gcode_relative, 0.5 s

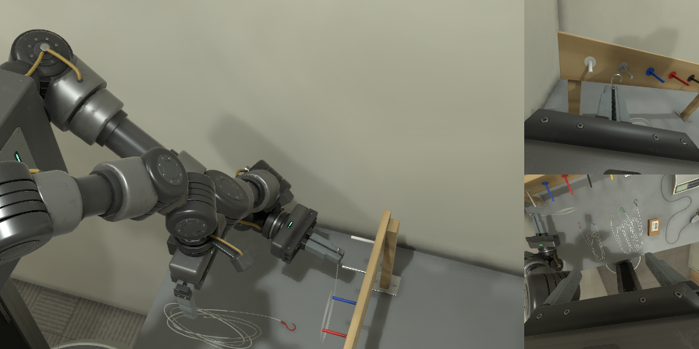R 455 41 1211, 0 0 -100, 0 -100 0, 110. L 593 313 936, 98 -17 -8, -18 -98 0, 3. Camera 834 -554 2421, -24 54 -80, 93 35 -4

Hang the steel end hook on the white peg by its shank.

T2 G91 G1 X5.0 Y30.8 Z0.5 A0.0 B0.0 C1.4 S0.0
